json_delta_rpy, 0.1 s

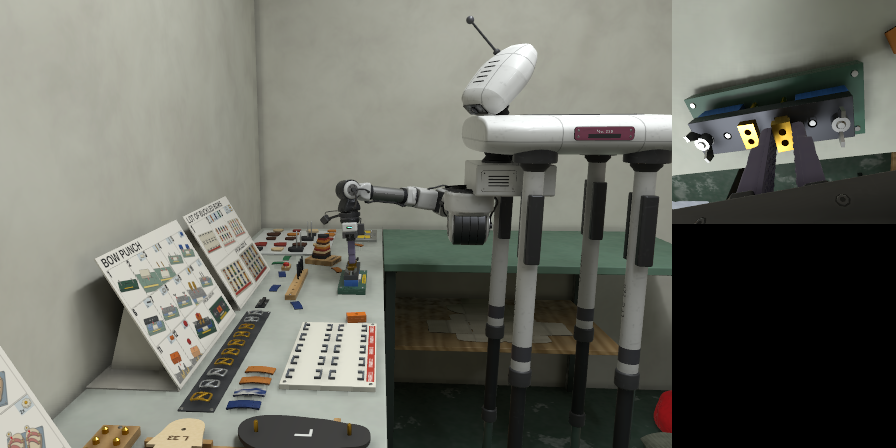R 572 -196 79, -7 12 -99, 0 -99 -12, 17. Base. Camera 482 1518 516, 8 -98 -18, -100 -8 -1

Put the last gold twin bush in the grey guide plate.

{"arm": {"position": {"x": -0.7, "y": 1.1, "z": -1.8}, "rotation": {"roll": -1.5, "pitch": -0.9, "yaw": 0.0}, "grip": 0.00}}
